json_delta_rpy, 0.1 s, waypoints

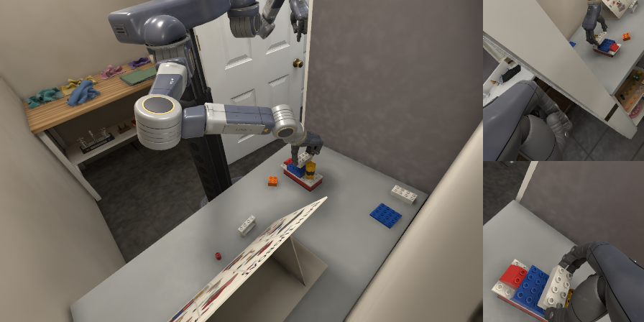R 471 -125 104, 1 0 -100, 35 94 0, 57, tips 16 11 124, 24 83 125, 7 83 125, -10 43 56, -22 41 51. L 282 301 349, 1 0 -100, -77 64 0, 0, tips 21 -44 80, 17 -48 125, 6 -43 75, -10 -41 66, -23 -38 59. Base. Camera 649 -700 651, -45 58 -67, 85 51 -13

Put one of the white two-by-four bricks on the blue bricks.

{"right": {"position": {"x": 0.5, "y": -0.9, "z": -22.4}, "rotation": {"roll": -0.3, "pitch": -0.6, "yaw": 0.3}, "grip": 0.45, "thumb": {"thumb_x": 2.8, "thumb_y": 41.9, "thumb_z": -12.0}, "index": {"index_x": -2.0, "index_y": -22.2, "index_z": -3.9}, "middle": {"middle_x": -0.8, "middle_y": -22.3, "middle_z": -6.0}, "ring": {"ring_x": 0.5, "ring_y": -1.2, "ring_z": 1.0}, "little": {"little_x": 0.4, "little_y": 0.0, "little_z": 0.0}}, "left": {"position": {"x": 0.3, "y": -0.4, "z": 0.2}, "rotation": {"roll": -0.1, "pitch": 0.0, "yaw": 0.0}, "thumb": {"thumb_x": 0.8, "thumb_y": -0.8, "thumb_z": 0.4}, "index": {"index_x": -0.2, "index_y": 0.0, "index_z": 0.3}, "middle": {"middle_x": -0.1, "middle_y": 0.2, "middle_z": 0.1}, "ring": {"ring_x": 0.0, "ring_y": 0.2, "ring_z": 0.2}, "little": {"little_x": 0.1, "little_y": 0.0, "little_z": -0.1}}, "base": {"forward": 0.1, "left": 0.1, "turn_left": 0.0}}
